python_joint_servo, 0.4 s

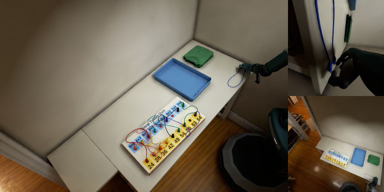R joints 73 23 134 -35 -62, 189 -506 23, -36 -65 -67, 88 -48 0, 12, tips 17 28 107, 18 66 108, 6 43 75. Torso joints 486. Base. Camera 760 633 1098, 14 -59 -79, -99 -13 -8
arm.servo_j([1.278, 0.407, 2.337, -0.610, -1.076])
arm.gripper.move(0.012)
arm.move_thumb(0.017, 0.028, 0.107)
arm.move_index(0.018, 0.066, 0.108)
arm.move_middle(0.006, 0.043, 0.075)
torso.move(0.486)
base.move(0.000, 0.000, 0.000)

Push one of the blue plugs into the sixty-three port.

arm.servo_j([1.275, 0.480, 2.324, -0.669, -1.074])
arm.gripper.move(0.011)
arm.move_thumb(0.017, 0.030, 0.107)
arm.move_index(0.018, 0.063, 0.108)
